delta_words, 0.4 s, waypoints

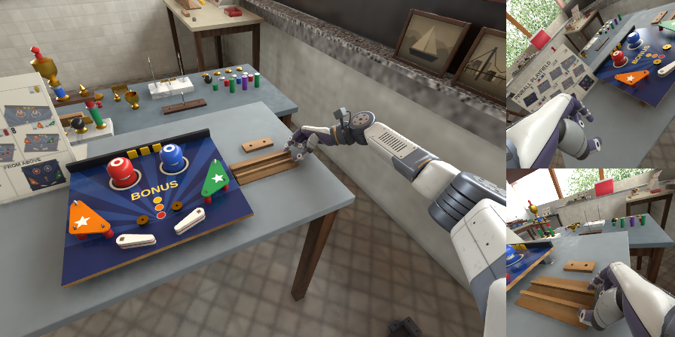R 118 511 598, -69 65 -32, -42 -1 91, 23, tips 16 18 124, 15 67 126, 6 45 63, -10 42 56, -22 41 51. L -505 322 142, 0 100 0, 12 0 -99, 18, tips 15 -24 124, 15 -70 125, 6 -44 74, -10 -40 66, -21 -39 59. Base. Head -13 44. Camera 1329, 0 69 72, 100 0 0

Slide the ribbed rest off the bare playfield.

R right 4 down 2 near 1 tipaway 0 close 15t501523494i504475491m500500500r500500500l500500500 L away 1 tipaway 0 open 1t500500500i499500500m500500500r500500500l501500499 B500500500
